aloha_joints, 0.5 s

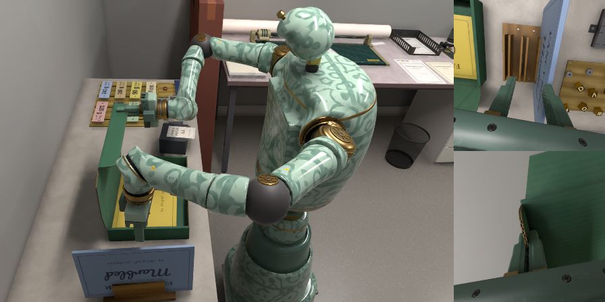R joints 95 31 -113 110 21 -96 51, 614 -123 1131, 100 -1 -6, -6 0 -100, 2. L joints 113 49 -115 88 130 -95 57, 520 321 1073, 2 1 -100, 12 99 1, 40. Torso joints 385. Base. Camera 436 915 1823, -14 -76 -63, -99 11 9
[1.978, 0.857, -1.999, 1.536, 2.274, -1.667, 1.003, 0.37, 1.659, 0.538, -1.977, 1.911, 0.363, -1.677, 0.885, 0.02, 0.385, 0.000, 0.000, 0.000]

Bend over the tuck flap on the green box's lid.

[1.951, 0.851, -2.000, 1.381, 2.316, -1.685, 0.994, 0.37, 1.803, 0.556, -1.923, 1.915, 0.761, -1.494, 0.652, 0.04, 0.385, 0.000, 0.000, 0.000]
